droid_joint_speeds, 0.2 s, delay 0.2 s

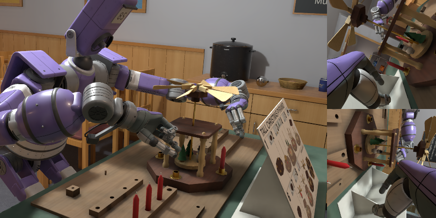R joints 94 68 -44 100 111 -52 -100, 604 -248 185, 83 14 -55, -18 98 -2, 15, tips 15 26 124, 15 67 125, 6 43 74, -10 41 66. L joints 105 41 -57 62 129 -65 -99, 672 146 135, 47 -46 -75, 17 88 -44, 13, tips 15 -27 124, 15 -66 126, 6 -44 74, -10 -40 66. Torso joints 319. Base. Camera 913 -962 485, -42 87 -25, 89 45 6

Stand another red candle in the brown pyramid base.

[-1.33, 0.47, 0.33, 0.39, 1.67, 0.69, -2.24, 0.85, 0.000, 0.000, 0.000, 0.000, 0.000, 0.000, 0.000, 0.000, 0.000, 0.000, 0.000, 0.000, 0.00, 0.00, 0.00, 0.01, 0.00, 0.00, 0.00, 0.87, 0.000, 0.000, 0.000, 0.000, 0.000, 0.000, 0.000, 0.000, 0.000, 0.000, 0.000, 0.000, 0.000, 0.000, 0.000, 0.00]
